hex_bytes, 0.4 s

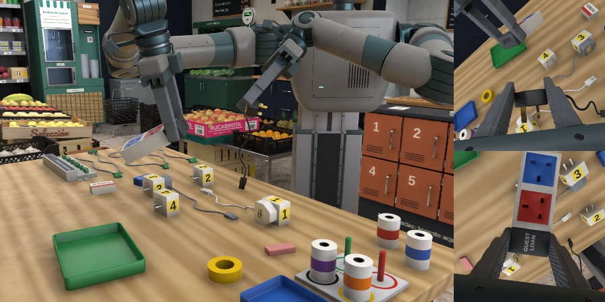R -108 161 867, 19 96 20, 10 -22 97, 55. L 45 114 964, -62 66 -43, -23 37 90, 47. Camera 364, 0 23 97, 100 0 0

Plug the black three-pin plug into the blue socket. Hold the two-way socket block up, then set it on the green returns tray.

3DF7166686B85469EEA559D17466F18A08F2929B60
